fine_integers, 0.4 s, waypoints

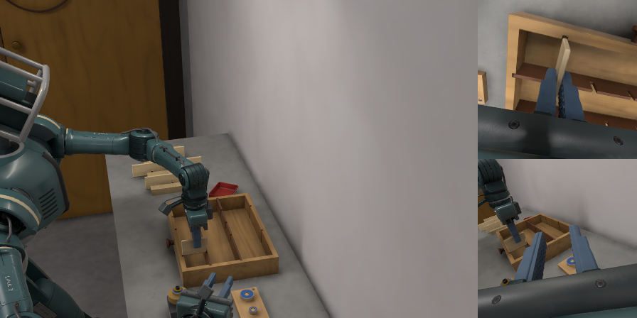R 542 -334 208, 42 91 0, 91 -42 0, 30. L 497 -31 99, 0 0 -100, -13 99 0, 5. Base. Camera 477 -1400 1096, 9 87 -48, 99 -11 -1
54163,-33412,20798,-15186,-9699,-15240,2973,49668,-3148,9891,1978,-31316,71,534,0,0,0

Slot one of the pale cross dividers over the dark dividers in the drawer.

54162,-33410,20802,-15180,-9706,-15244,2973,49637,-3161,7688,1988,-31321,73,18,-12,-4,0
